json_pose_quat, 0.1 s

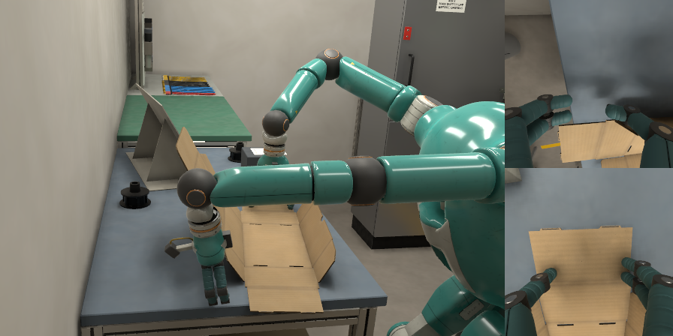R 506 -222 18, -1 0 -100, -100 2 1, 94, tips 0 -56 145, 12 55 146, -12 55 146. L 663 244 19, -20 -15 -97, 1 -99 15, 42, tips 0 30 130, 12 -29 131, -12 -30 131. Base. Camera 696 1137 566, -9 -95 -31, -100 8 5
{"right": {"position": [0.506, -0.222, 0.018], "rotation": [0.004, 0.699, -0.715, -0.001], "gripper": 0.094, "thumb": [0.000, -0.056, 0.145], "index": [0.012, 0.055, 0.146], "middle": [-0.012, 0.055, 0.146]}, "left": {"position": [0.663, 0.244, 0.019], "rotation": [0.074, 0.992, -0.002, -0.101], "gripper": 0.042, "thumb": [0.000, 0.030, 0.130], "index": [0.012, -0.029, 0.131], "middle": [-0.012, -0.030, 0.131]}, "base": [0.000, 0.000, 0.000]}

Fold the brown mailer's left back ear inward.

{"right": {"position": [0.505, -0.223, 0.007], "rotation": [0.000, 0.699, -0.715, 0.005], "gripper": 0.091, "thumb": [0.000, -0.055, 0.145], "index": [0.012, 0.053, 0.147], "middle": [-0.012, 0.052, 0.147]}, "left": {"position": [0.658, 0.228, 0.011], "rotation": [0.073, 0.992, -0.002, -0.100], "thumb": [0.000, 0.030, 0.129]}}
